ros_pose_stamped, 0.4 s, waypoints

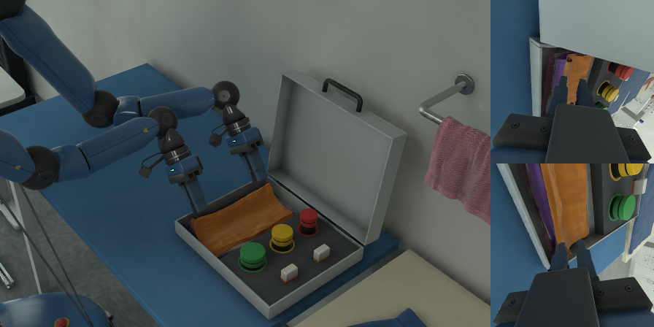R 553 121 83, 48 -38 -79, 61 -50 61, 18. L 672 268 84, 48 -39 -79, 61 -50 61, 18. Base. Camera 926 -1102 1198, -16 77 -61, 98 21 0
right_pose: {position: {x: 0.5526, y: 0.1207, z: 0.0829}, orientation: {x: 0.854, y: 0.406, z: 0.142, w: 0.292}}
right_gripper: {position: 0.0179}
left_pose: {position: {x: 0.6725, y: 0.2679, z: 0.0837}, orientation: {x: 0.854, y: 0.406, z: 0.140, w: 0.293}}
left_gripper: {position: 0.0182}
base: {forward: 0.0000, left: 0.0000, turn_left: 0.000}

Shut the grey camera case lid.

right_pose: {position: {x: 0.5167, y: 0.1283, z: 0.1362}, orientation: {x: 0.874, y: 0.435, z: 0.099, w: 0.191}}
left_pose: {position: {x: 0.6308, y: 0.2801, z: 0.1368}, orientation: {x: 0.875, y: 0.434, z: 0.096, w: 0.192}}
base: {forward: 0.0000, left: -0.0001, turn_left: 0.000}
